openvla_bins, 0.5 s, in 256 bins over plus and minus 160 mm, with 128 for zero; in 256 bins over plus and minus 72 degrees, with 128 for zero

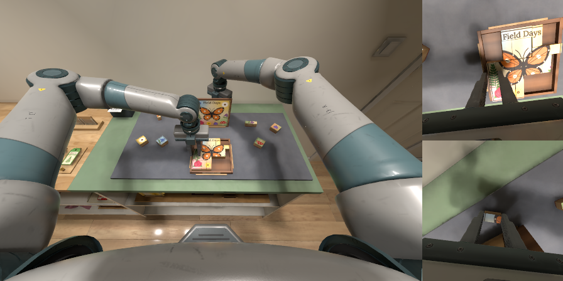R 43 -161 834, 0 61 79, 76 51 -39, 42. L -74 58 654, 0 61 79, 100 1 0, 26. Base. Head 0 52. Camera 608, 0 -61 -79

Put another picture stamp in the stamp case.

134 113 108 128 127 127 65 125 115 118 128 126 125 52 128 128 128 128 128
